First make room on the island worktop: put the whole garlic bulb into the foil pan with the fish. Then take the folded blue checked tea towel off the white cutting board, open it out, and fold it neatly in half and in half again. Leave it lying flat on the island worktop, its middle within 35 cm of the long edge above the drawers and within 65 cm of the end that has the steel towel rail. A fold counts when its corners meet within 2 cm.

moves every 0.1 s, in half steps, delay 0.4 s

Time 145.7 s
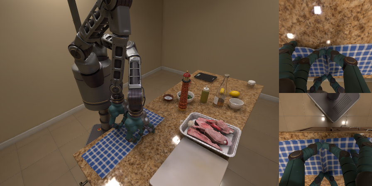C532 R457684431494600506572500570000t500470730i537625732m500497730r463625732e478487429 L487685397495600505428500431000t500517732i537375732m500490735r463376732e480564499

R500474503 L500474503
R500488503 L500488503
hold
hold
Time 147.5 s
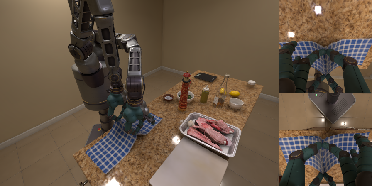C532 R457663432492599508571500570000t500471731i537624732m500497731r463625732e454467426 L487663397494600506429500430000t500517732i537375732m500490735r463376732e483552500

R498408506509496505500 L501406508506496505500
R496408505507494503500 L500404510505494504500
R493406505507494503500 L502404514506492502500
R493406505506492502500 L505404517504490501500
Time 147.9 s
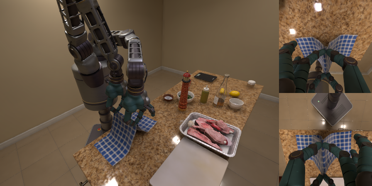C532 R457644431488599511570501571000t500471731i537624732m500497731r463625732e429455427 L488644397490599510430500429000t500517732i537375732m500490735r463376732e481545499

R493408505506490502500 L503406518504490501500e483472492
R492408507506488502500 L504406521504488501500
R489410507506486502500 L506410528506484499500
R484414510509482502500 L505416535507480501500
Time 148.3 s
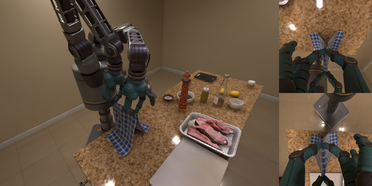C532 R457624432486598515567499574000t500471731i537624732m500497731r463625732e412446436 L489624399487598513433501425000t500517732i537375732m500490735r463376732e478535498

R477432512510474500500 L502432548508476499500
R472452516510468500500 L499452558508470499500
R468476518512466502500 L496476566510466500500e528462545
R468490518513468500500 L496492569511466499500e519454543
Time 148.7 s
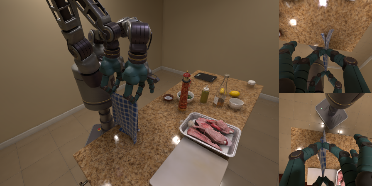C532 R455605433485598516559496581000t500471731i537624732m500497731r463625732e397440447 L490605403486598514442504419000t500517732i537375732m500490735r463376732e478526500

R467498515513468500500 L493498569511466499500e512446543
R469498513511466499500 L489498568511466499500e504442539
R472498513510466498500 L488496570513466500500e496442537
R473498514510468498500 L486496571513468500500e488440531
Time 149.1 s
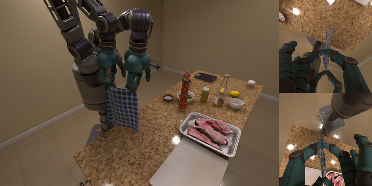C532 R449597436482596519538489592000t500471731i537624732m500497731r463625732e388439453 L490597416484597516462509408000t500517732i537375732m500490735r463376732e484516510

R476496514510470498500 L485498567511470499500e479438527
R480496512510472498500 L484498561511472499500e459430513
R481498511510474498500 L482498560511472499500e433420497
R481498511511472496500 L481496559513470497500e415416488
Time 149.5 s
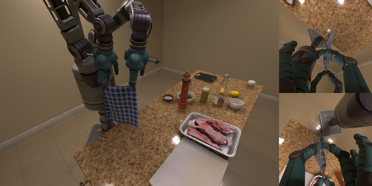C532 R443597438478595522513480597000t500471731i537624732m500497731r463625732e387439453 L488598430481596519487517402000t500517732i537375732m500490735r463376732e486501522

R483498512512470494500 L478496562512470494500e404422482
R486496512511470493500 L477494566512470494500e398432477
R486496512511470493500 L475496570514468496500e394444472
R487496513512468494500 L473496568515468494500e395456464
